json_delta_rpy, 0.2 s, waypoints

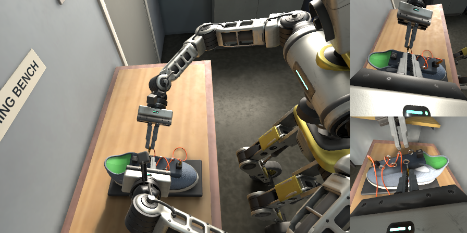R 553 42 137, 24 87 -43, 94 -11 32, 5. L 547 119 176, 9 -83 -54, -94 11 -33, 9. Base. Camera 412 414 740, 7 -62 -78, -99 5 -13

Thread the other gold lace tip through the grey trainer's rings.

{"right": {"position": {"x": -0.3, "y": 6.2, "z": 2.0}, "grip": 0.00}, "left": {"position": {"x": 2.5, "y": -8.6, "z": -10.9}, "grip": 0.09}}
